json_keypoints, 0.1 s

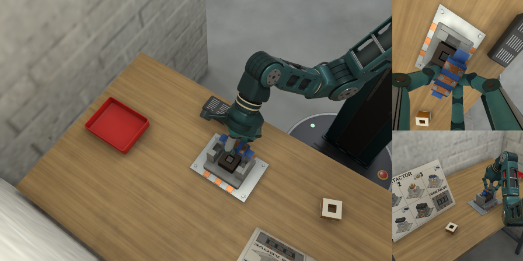R 516 -208 130, 1 0 -100, -99 -14 -1, 22, tips 0 -39 153, 8 4 151, -8 4 151. Base. Camera 882 36 1047, -30 -34 -89, -68 73 -5
{"arm": {"points": [515.0, -207.8, 249.5, 536.7, -205.2, 129.7, 495.6, -211.1, 129.3], "thumb": [0.0, -39.5, 152.5], "index": [7.8, 4.5, 151.2], "middle": [-7.6, 4.4, 151.2]}, "base": [0.0, 0.0, 0.000]}

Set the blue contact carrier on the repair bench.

{"arm": {"points": [465.7, -200.8, 218.2, 482.0, -198.9, 98.6, 455.5, -202.7, 97.9], "thumb": [0.0, -28.9, 149.8], "index": [2.8, -2.5, 147.3], "middle": [-2.6, -2.1, 147.2]}}
